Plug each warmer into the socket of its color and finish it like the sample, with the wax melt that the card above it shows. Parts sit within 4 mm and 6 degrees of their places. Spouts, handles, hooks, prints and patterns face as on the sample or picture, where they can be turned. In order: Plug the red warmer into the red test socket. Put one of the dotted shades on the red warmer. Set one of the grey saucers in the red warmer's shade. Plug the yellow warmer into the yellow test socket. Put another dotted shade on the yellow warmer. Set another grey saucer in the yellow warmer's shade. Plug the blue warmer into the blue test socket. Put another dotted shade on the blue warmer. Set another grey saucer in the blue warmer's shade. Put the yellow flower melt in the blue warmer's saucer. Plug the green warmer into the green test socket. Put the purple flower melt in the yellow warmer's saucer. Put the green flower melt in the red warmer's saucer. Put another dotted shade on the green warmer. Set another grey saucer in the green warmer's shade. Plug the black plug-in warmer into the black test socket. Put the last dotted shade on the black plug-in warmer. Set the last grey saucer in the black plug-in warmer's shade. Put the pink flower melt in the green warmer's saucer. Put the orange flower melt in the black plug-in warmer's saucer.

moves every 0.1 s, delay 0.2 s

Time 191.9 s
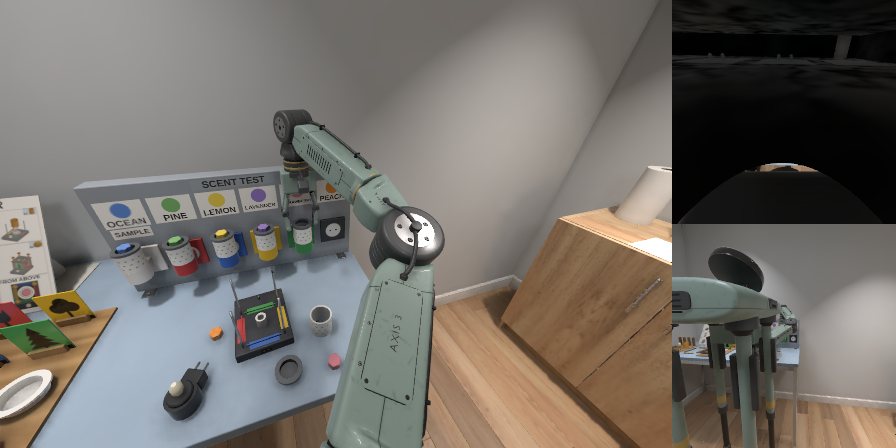C530 R475577388500600500595500531067e526551322

R499496497
R498488493
R495482483501502500500
R490483469502504500500e513488489
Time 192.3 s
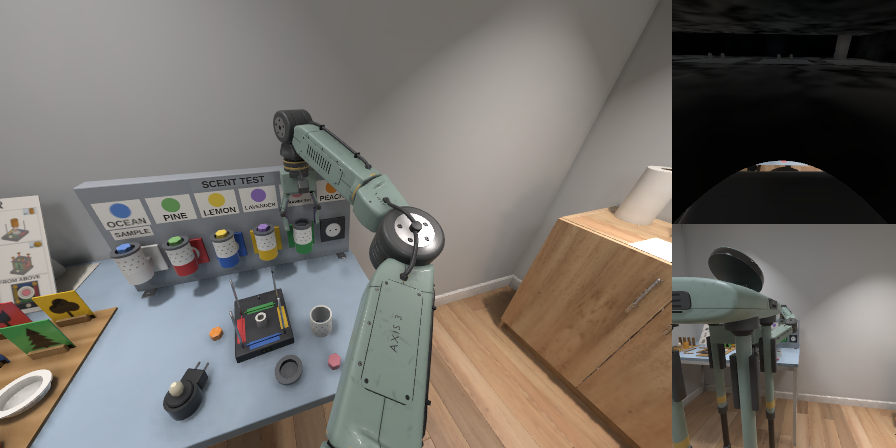C530 R475577387500600500595500531072e526551322

R485488456502505500500e519490487
R482495450501505500500e520494487
R482503450501506501500e518497489
R480507450501507501500e516498490
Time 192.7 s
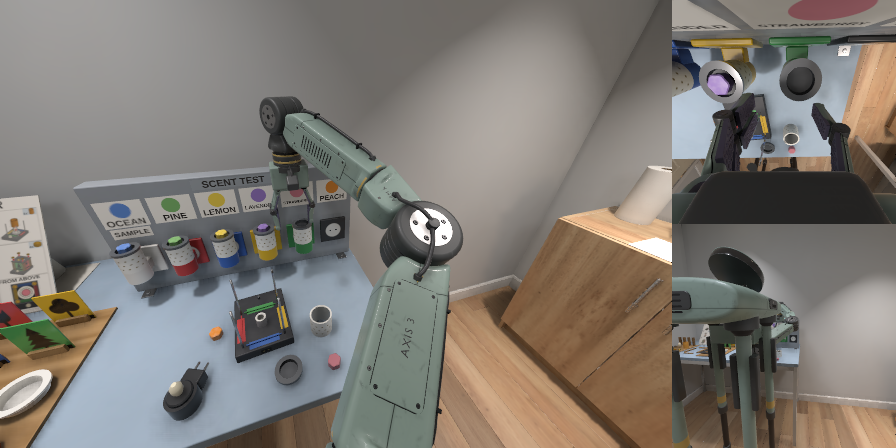C530 R472571378500600502596500527072e531547318

R479509449501507501500e512497491
R479510450501507501500
R480512451501507501500
R479513451501507500500
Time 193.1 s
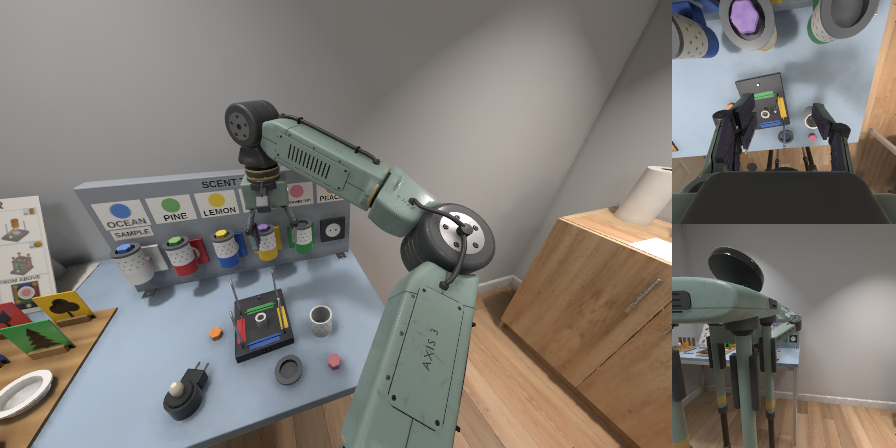C530 R463572355500600505598499518072e538546314

R479514452501507500500e499491496
R478516452502507501500e497489496
R478518453502507501500e493492500
R477521454501507501500e485502510
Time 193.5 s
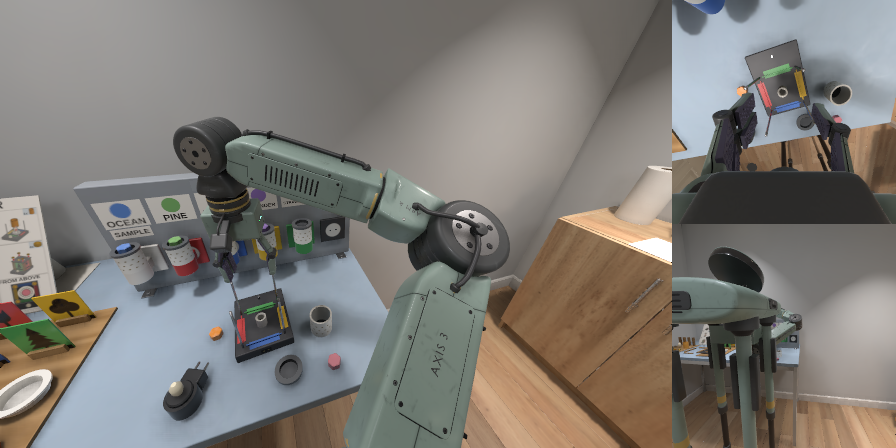C530 R455577335500600508600499508072e539543311

R475523458501507500500e479505516
R472525460501507500500e469509522
R471525462501506500500e464507521
R470525464501505501500e459512523
